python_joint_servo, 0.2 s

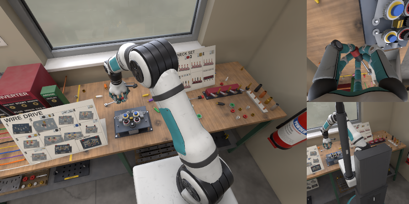R joints -23 41 89 2 50 -92, 608 239 992, -1 2 -100, -39 92 3, 32, tips 0 -25 145, 15 -4 145, 12 17 145, -15 21 146, -18 -6 147. Torso joints 764. Base. Camera 15 171 1702, 59 -14 -80, -23 -97 0
arm.servo_j([-0.398, 0.710, 1.553, 0.034, 0.879, -1.601])
arm.gripper.move(0.032)
arm.move_thumb(0.000, -0.025, 0.145)
arm.move_index(0.015, -0.004, 0.145)
arm.move_middle(0.012, 0.017, 0.145)
arm.move_ring(-0.015, 0.021, 0.146)
arm.move_little(-0.018, -0.006, 0.147)
torso.move(0.764)
base.move(0.000, 0.000, 0.000)

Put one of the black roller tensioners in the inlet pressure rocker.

arm.servo_j([-0.422, 0.682, 1.592, 0.039, 0.868, -1.886])
arm.gripper.move(0.017)
arm.move_thumb(0.000, -0.008, 0.136)
arm.move_index(-0.007, -0.009, 0.133)
arm.move_middle(-0.005, 0.012, 0.138)
arm.move_ring(0.002, -0.002, 0.129)
arm.move_little(0.011, 0.001, 0.126)
